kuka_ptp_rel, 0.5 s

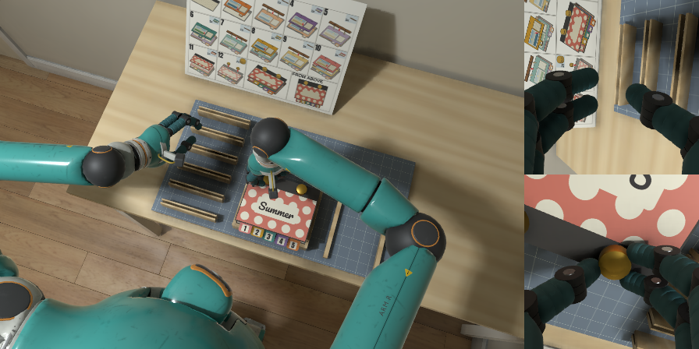R joints 85 37 -71 96 -98 89 139, 446 -43 903, 0 -1 -100, -44 90 -1, 16, tips 0 -16 145, 12 19 146, -12 13 146. L joints 56 70 -52 137 36 -62 79, 467 147 976, 69 -33 -64, -69 -2 -73, 20, tips 0 19 146, 12 -18 147, -12 -18 147. Torso joints 479. Base. Camera 164 -121 1839, 29 10 -95, 31 -95 0

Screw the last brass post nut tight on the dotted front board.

R: PTP_REL {A1 -1.00, A2 -0.13, A3 1.31, A4 0.21, A5 -0.66, A6 0.82, A7 24.80}
R: GRIP(1.1)
